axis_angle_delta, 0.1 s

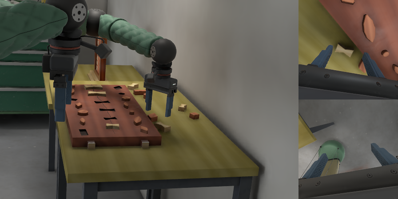R 493 -465 234, 0 0 -100, 0 -100 0, 110. L 754 149 43, 0 0 -100, -75 66 1, 76. Base. Camera 605 -1499 568, 7 96 -28, 100 -5 8

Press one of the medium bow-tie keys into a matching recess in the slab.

right position: 0.0 -0.1 0.0
left position: 1.6 0.9 -0.4; rotation: 0.00 0.01 -1.00 8.0
base: 0.0 0.0 0.0
